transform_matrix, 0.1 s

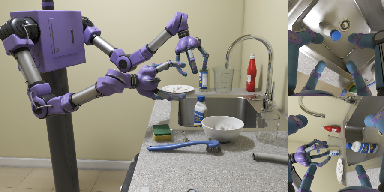R 753 -93 182, 62 78 -13, -50 25 -83, 158, tips 0 -89 178, 89 0 179, 0 89 179, -89 0 179. L 761 216 173, 33 -8 -94, 89 37 27, 80, tips 0 49 179, 50 0 178, 0 -50 178, -50 0 179. Camera 1146 -1214 444, -42 87 -26, 91 42 -4
right matrix: 0.613 -0.495 0.616 0.753 -0.575 0.254 0.777 -0.093 -0.541 -0.831 -0.129 0.182; gripper: 0.158; thumb: 0.000 -0.089 0.178; index: 0.089 0.000 0.179; middle: 0.000 0.089 0.179; ring: -0.089 0.000 0.179
left matrix: -0.326 0.887 0.326 0.761 0.925 0.371 -0.085 0.216 -0.196 0.274 -0.941 0.173; gripper: 0.080; thumb: 0.000 0.049 0.179; index: 0.050 0.000 0.178; middle: 0.000 -0.050 0.178; ring: -0.050 0.000 0.179

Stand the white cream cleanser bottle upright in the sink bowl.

done
